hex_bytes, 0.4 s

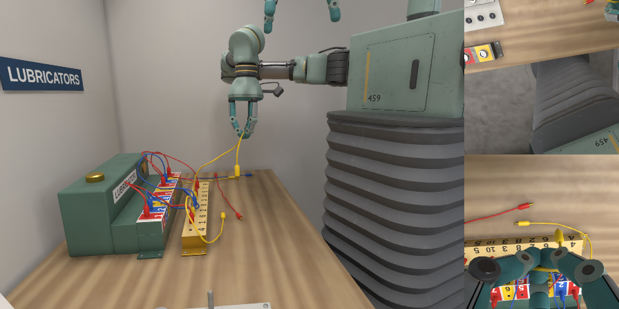R 32 115 730, -4 100 -7, -47 -8 -88, 0, tips 0 -8 147, 4 1 147, -6 0 148. L 116 -134 556, 0 100 0, -40 0 91, 142, tips 0 82 147, 71 -41 147, -71 -41 147. Base. Camera 384, -1 23 97, 100 3 0

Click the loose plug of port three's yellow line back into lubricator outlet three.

A297DCA0287D84256A9B8800800800800800800800800800800800800800800800000800800800800800800800800800800800800
